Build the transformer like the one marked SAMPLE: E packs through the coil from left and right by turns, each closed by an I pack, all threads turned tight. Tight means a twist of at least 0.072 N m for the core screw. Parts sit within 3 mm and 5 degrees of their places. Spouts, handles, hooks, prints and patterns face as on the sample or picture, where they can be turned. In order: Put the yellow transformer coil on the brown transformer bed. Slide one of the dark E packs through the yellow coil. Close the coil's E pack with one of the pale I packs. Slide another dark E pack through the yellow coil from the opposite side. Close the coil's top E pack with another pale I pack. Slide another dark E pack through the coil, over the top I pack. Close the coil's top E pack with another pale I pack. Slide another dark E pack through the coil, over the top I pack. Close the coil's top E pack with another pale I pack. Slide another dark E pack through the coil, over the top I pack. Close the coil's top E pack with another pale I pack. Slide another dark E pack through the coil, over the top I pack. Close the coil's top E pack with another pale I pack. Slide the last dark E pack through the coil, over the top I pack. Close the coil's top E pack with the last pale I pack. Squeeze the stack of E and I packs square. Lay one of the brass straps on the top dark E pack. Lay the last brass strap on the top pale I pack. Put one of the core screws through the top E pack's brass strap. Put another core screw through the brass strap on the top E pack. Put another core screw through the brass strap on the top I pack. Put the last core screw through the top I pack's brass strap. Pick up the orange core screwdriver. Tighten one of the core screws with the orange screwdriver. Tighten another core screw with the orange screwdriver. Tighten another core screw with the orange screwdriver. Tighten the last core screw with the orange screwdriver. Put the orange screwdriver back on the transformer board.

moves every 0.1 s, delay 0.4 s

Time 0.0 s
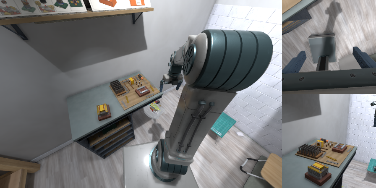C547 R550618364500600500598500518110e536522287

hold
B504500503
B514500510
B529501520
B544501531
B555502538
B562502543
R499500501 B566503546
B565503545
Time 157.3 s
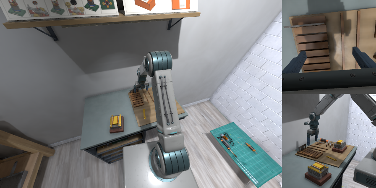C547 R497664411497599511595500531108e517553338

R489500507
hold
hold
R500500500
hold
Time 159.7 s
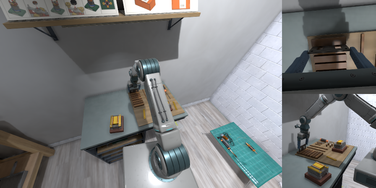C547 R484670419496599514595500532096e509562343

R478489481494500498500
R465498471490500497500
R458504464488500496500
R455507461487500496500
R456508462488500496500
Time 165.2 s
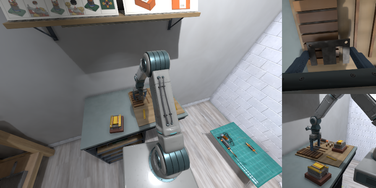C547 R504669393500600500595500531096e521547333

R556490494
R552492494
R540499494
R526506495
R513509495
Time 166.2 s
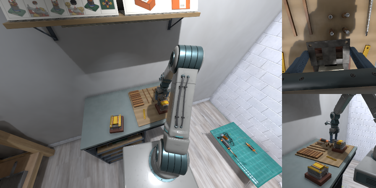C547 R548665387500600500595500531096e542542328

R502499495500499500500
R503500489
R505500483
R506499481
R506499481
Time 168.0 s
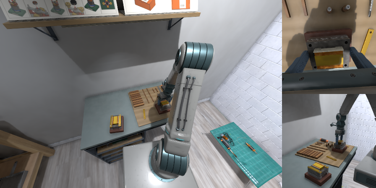C547 R552666374500600500595500530096e544538322

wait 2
R500490500
R500480501500499500500
R500475509500494500500
R500478517500488500500
R501488525500483500500
R501498528500481500500
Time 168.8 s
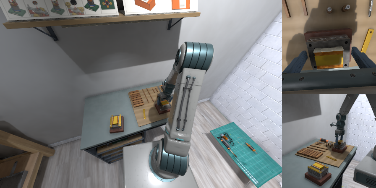C547 R552665374500600500595500530104e544538321

R501506529500480500500
R500508529500480500500
R500508529500480500500
R500507529500480500500
R501507529500480500500
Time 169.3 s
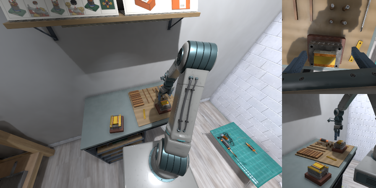C547 R552657385500600500585500553104e546539323

R501507529501480500500
R501508529501481500500
R500508529501481500500
R500508529500480499500
R501507529500480499500
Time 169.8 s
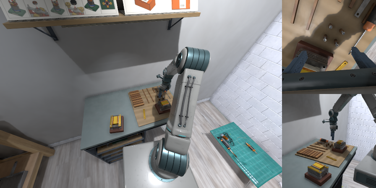C547 R552661399500600499561501579104e550548333

R500507529500480500500
R501507529501480500500
R501507529501480500500
R501507529501481500500
R500508529500481500500
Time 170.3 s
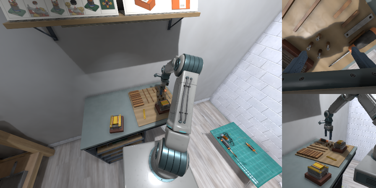C547 R552665412501600499533501594104e553557340

R501508528500480500500
R500509526501481500500
R501510523501484500500
R500514516501490500500
R500516508500495499500
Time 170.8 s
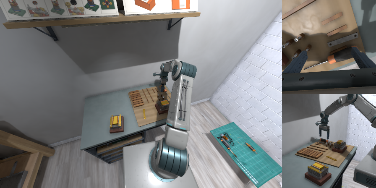C547 R553668427500600499499501600104e555571349

R500511502
R500504500
hold
hold
R499505500
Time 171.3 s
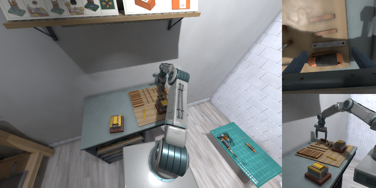C547 R553674437501600500476501597104e554585355

R498511499
R497515499500500501500
R498514499
R499513500
R500511500
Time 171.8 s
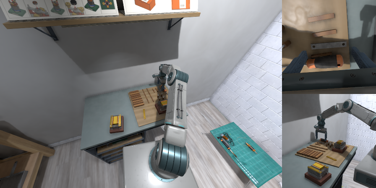C547 R553676437501600500476501597104e554586355

R500507500
hold
hold
hold
R500500500500500500490
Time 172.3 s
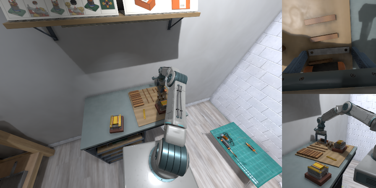C547 R552683437500600500476501597104e554590356

hold
hold
hold
hold
R500490500
R500479499
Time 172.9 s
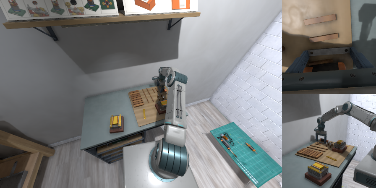C547 R552683437500600500476500597096e554590357

R500464497500501500500
R500457492500504500500
R501460483500510500500
R501471473500516500500
R502483467499519500500
R501490466499520500500
R501494466499520500500
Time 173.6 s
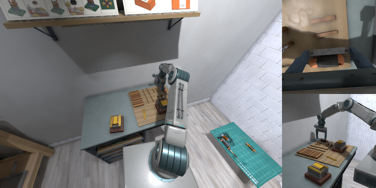C547 R552671435500600500478500598096e554581354

R501495467500519500500
R502495466500519500500
R502495466500520500500
R501495466499520500500
R501495467499519500500
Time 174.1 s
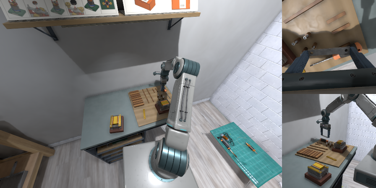C547 R553662420500600500509500600096e555562343

R501495467499519501500
R502495467500519500500
R502495466500519500500
R501495466500519500500
R501495467499520500500
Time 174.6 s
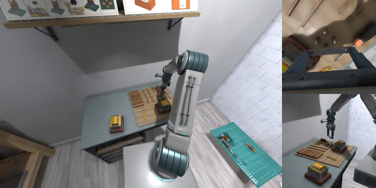C547 R554660401500600500546500589096e552547331

R502495467499520500500
R501496467500519500500
R502496466500519500500
R502496466500519500500
R502497467499519500500
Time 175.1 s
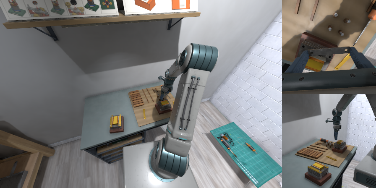C547 R555658385500600500573500568096e548538321

R501504471499517501500
R501511476500514501500
R501517486500509500500
R500517494
R500512499
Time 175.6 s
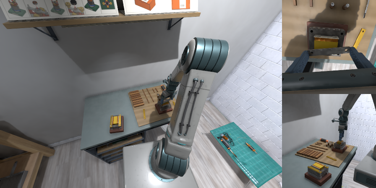C547 R555656369500600500590500543096e545532312

R500505500
hold
hold
hold
R499504501
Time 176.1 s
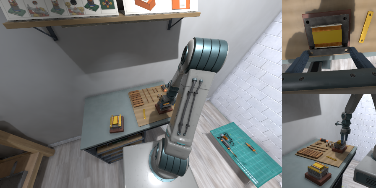C547 R556663363500600500595500530096e545533313

R499509501
R499510502
R500506502
R500502501
hold
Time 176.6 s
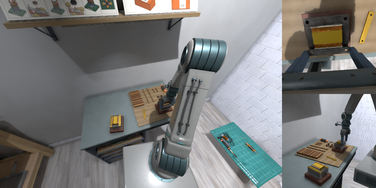C547 R555665363500600500595500530096e546534315

hold
R500500500500500500508
hold
hold
hold
hold
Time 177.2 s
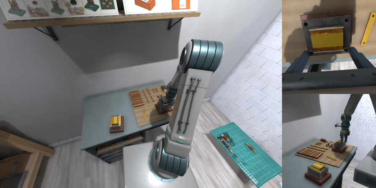C547 R555666363500600500595500530096e546535317

R499506502
R499512504
R499515505
R499513504
R499508502
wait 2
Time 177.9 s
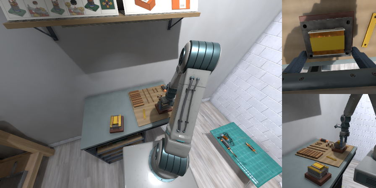C547 R555670365500600500595500530104e546537320

hold
R500500500500500500482
hold
hold
hold
hold
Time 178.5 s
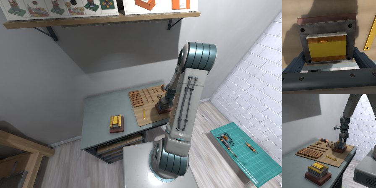C547 R555672365500600500595500530104e547538322

R500500500500500500510
R500500500500500500507
hold
hold
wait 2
R498500508
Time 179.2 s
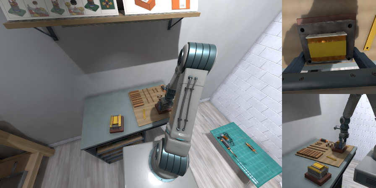C547 R555672365500600500595500530103e547538322

R495500517
R492500524
R491500526
R493500524
R495500519
R497500511
hold
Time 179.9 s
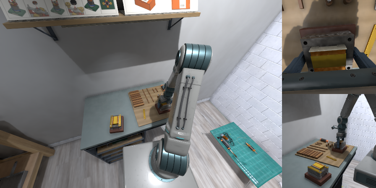C547 R553672372500600500595500530103e545540324

hold
hold
R500500500500500500483
hold
hold
hold
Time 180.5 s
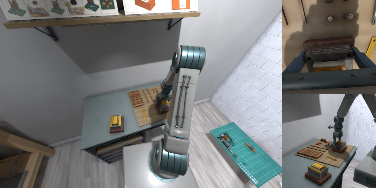C547 R551672379500600500595500530103e544543328

hold
hold
R500500500500500500510
R500500500500500500507
hold
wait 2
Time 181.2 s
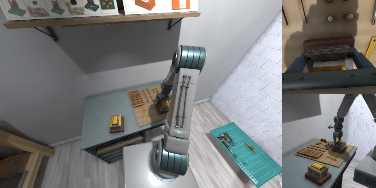C547 R551672379500600500595500530096e544543328

hold
R500490500500500500503
R500479500
R501463500500498500500
R503456500500496500500
R509462500500490500500
R513476500500484500500
R516490501500481500500
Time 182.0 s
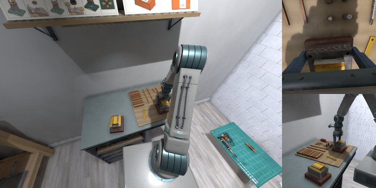C547 R551667379500600500595500530103e543539323

R516498501500480500500
R516503500500480500500
R516505500500480500500
R516507501500481500500
R516508501500481500500
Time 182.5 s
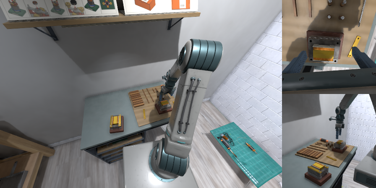C547 R555653379500600500587500548106e546534316

R516508500500481500500
R516508500500480499500
R515508500500480499500
R515508501500480500500
R516507501500481500500
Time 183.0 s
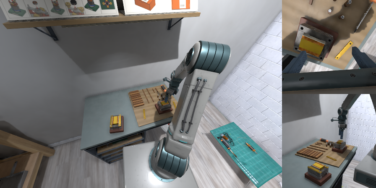C547 R563656379500600500566500575106e552537318

R517508500500481500500
R515509500500480500500
R515509500500480500500
R516510501500481500500
R516513501501481500500
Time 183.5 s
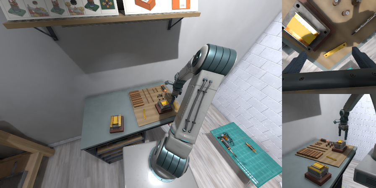C547 R571660379500600499536500593106e560540319

R513520500501483500500
R510524500500487500500
R506524500500493499500
R503520501500497499500
R500512500
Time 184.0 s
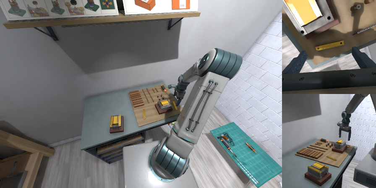C547 R579665380500600499502501600106e568544320

hold
hold
hold
hold
R500505499
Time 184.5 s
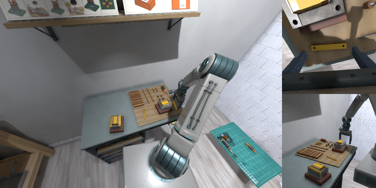C547 R582676380501600499489501599106e572550325

R500511499500501501500
R500515499
R500515500
R500513500
R500511500
R500506500
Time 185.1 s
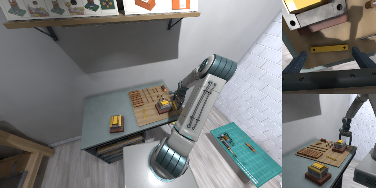C547 R582678379500600499490501600106e573551325

R500502500
hold
hold
R500500500500500500490
hold
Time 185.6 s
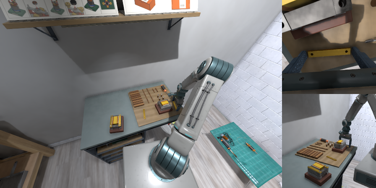C547 R582683379500600499490501600106e574555328

R500500500500500500497
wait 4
R500490500
R500479500
R499463500500501500500
R497455499500503500500
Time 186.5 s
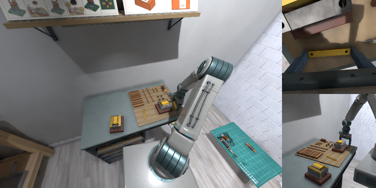C547 R582683379500600499490501600098e574555328

R492456500500509500500
R487465500499516500500
R484477501499519500500
R484485501500519500500
R484490500500519500500
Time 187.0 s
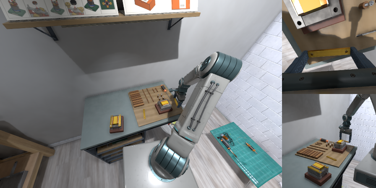C547 R581667379500600500496500600098e570545320

R484492500500520501500
R484494501500520501500
R484495501500520500500
R484495500500519500500
R483495500500519500500
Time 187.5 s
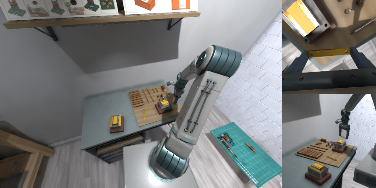C547 R573659380500600499526501597098e562540318

R484495500500519500500
R484495501499520500500
R484495501499520500500
R484495501500520500500
R484496500500519500500
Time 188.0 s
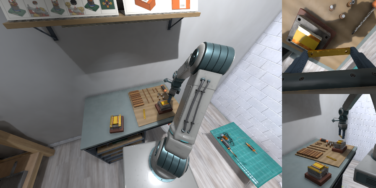C547 R565656380500600500557500582098e555537318

R484496500500519500500
R484498500500519500500
R484501500500519500500
R486508500500517501500
R489515501500514500500
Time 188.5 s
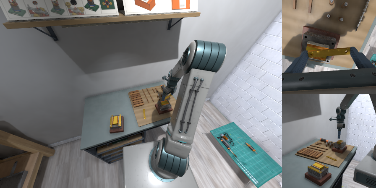C547 R557654380500600500582501557098e548536318

R494519500500508500500
R497518500
R500512499
hold
hold
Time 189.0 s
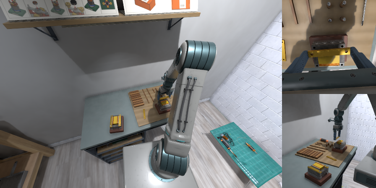C547 R550658380500600500595500531098e543536319

hold
hold
R500504500
R500508499
R500509499
R501506499
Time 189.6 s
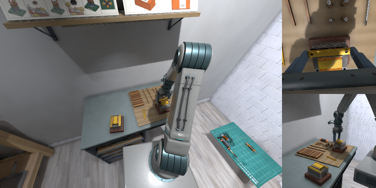C547 R550662380500600500595500531098e543538322

R501503499
hold
hold
R500500500500500500510
R500500500500500500508
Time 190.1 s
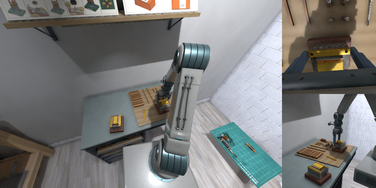C547 R550665380500600500595500531098e544539324

hold
hold
hold
hold
R500490500
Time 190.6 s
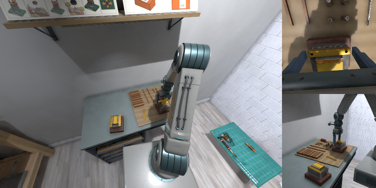C547 R550665380500600500595500531106e544540324

R499479500500499500500
R495470497500495500500
R490469494500490500500
R484480491500485500500
R480494489500482500500
R478505487500480500500
R477508488500480500500
R478509487500480500500
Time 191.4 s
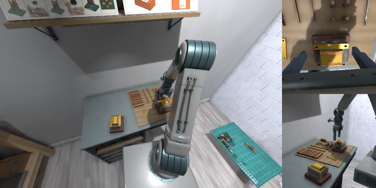C547 R548654378500600500592500539106e542533316

R478510488500480500500
R478510488500480500500
R477510487500480500500
R478510487500480500500
R478510488500480500500
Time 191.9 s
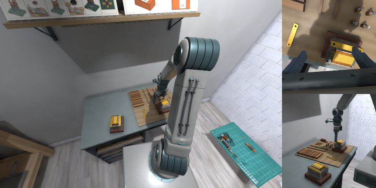C547 R538656373500600500575500566106e540532314

R478510488500480500500
R478510488500480500500
R478510487500480500500
R478510488500480500500
R478510488500480500500
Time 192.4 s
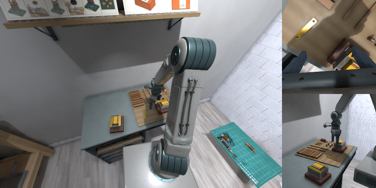C547 R527661366500600500548500588106e538533315

R478510488500480500500
R480513488500482500500
R482517490500484500500
R489519494500490500500
R495518497
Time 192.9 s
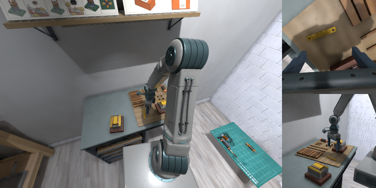C547 R516666360501600500515500599106e534534317

R500512499
hold
R500500500500500500500
hold
hold
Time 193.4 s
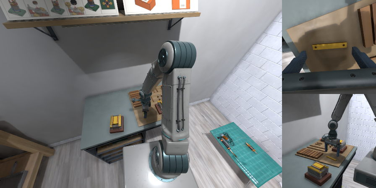C547 R509675356501600500492500600106e529538323

R500506502
R500511502
R500515501
R500514501
R500513500
